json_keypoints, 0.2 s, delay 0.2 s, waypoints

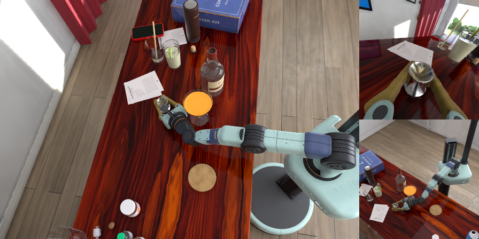R 329 -520 29, -1 -96 -27, -100 1 0, 16. Camera 476 -14 923, -16 -40 -90, -81 58 -11
{"arm": {"points": [331.1, -404.3, 61.6, 347.4, -520.1, 29.2, 311.3, -519.6, 29.3]}}

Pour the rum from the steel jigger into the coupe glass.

{"arm": {"points": [348.2, -387.1, 82.9, 364.4, -502.7, 49.8, 328.5, -502.2, 49.8]}}
